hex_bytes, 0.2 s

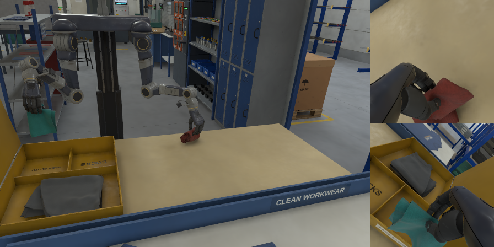R -705 526 1253, 3 100 -5, 42 -5 -91, 6, tips 14 39 123, 21 60 125, 4 61 125, -13 56 122, -28 57 109. L 72 727 1483, -19 96 20, -67 -28 69, 10, tips 16 -36 123, 21 -61 126, 4 -61 125, -13 -57 122, -28 -58 109. Base. Camera 809, 2 41 91, 100 -4 0

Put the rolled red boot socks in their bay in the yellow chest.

800800800800800800FFF80080080080080080080080080080080080080080080082E84277F8657FB828FFF800800800800800800800800800800800800800800800800800800
